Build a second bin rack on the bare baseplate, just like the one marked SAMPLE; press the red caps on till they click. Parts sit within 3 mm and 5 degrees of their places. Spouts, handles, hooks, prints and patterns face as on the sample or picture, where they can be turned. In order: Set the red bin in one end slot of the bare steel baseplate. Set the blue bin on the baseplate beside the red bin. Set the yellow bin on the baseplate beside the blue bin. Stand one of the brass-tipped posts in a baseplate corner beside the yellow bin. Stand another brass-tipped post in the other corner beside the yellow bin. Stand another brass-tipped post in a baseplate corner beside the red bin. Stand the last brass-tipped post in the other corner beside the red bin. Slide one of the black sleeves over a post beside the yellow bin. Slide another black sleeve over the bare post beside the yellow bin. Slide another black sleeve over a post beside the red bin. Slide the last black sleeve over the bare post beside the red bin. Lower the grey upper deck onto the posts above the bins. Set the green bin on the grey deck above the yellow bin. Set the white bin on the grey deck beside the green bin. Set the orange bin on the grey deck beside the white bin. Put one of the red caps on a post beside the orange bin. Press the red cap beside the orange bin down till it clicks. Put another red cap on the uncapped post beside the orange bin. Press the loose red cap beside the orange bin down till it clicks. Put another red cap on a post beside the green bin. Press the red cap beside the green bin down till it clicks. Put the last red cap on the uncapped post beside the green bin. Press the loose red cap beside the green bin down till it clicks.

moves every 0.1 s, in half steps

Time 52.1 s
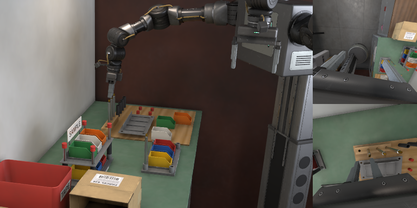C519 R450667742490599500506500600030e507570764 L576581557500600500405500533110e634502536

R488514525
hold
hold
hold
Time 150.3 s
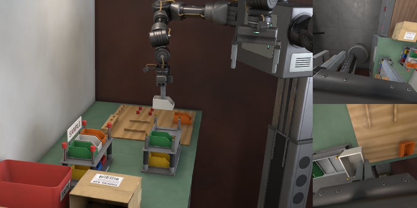C519 R515660719507600498516501599002e510562774 L576581557500600500405500533110e635503536

R503474396
R503502386
R502512384
R503522386e481516384
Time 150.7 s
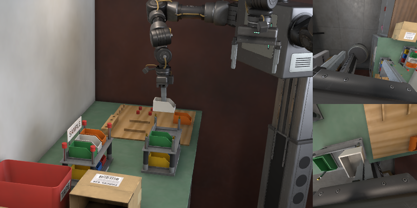C519 R516658698507600499516500599002e503563752 L576581556500600500405500533110e635503536

R504526387
R504538397
R504550407
R502554440
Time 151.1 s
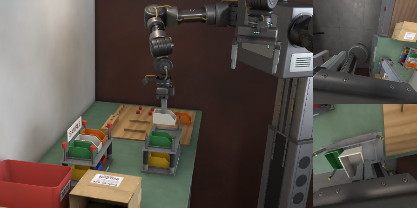C519 R516665677507600499516499599002e502569731 L576581556500600500405500533110e635503536

R501548470
R498530494
hold
hold
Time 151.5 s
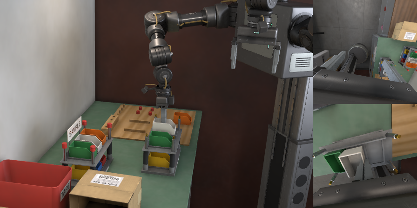C519 R516672673507600499516500599002e503574726 L576581557500600500405500533110e635503536

hold
hold
R500510500
R500522500
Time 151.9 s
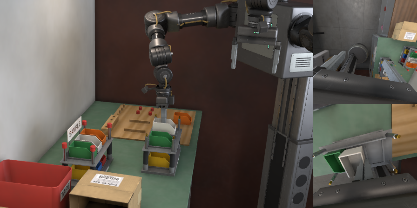C519 R516673673507600499516500599002e503574726 L576581556500600500405500533110e635503536

R500534500
R497536499
R498532501
R498522501
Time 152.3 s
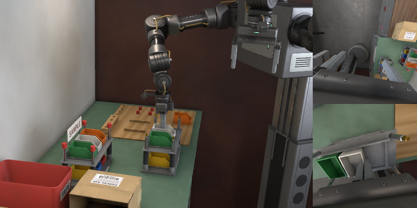C519 R515679673507600499516500599002e503579725 L576581557500600500405500533110e635503536

R500512500
hold
hold
hold
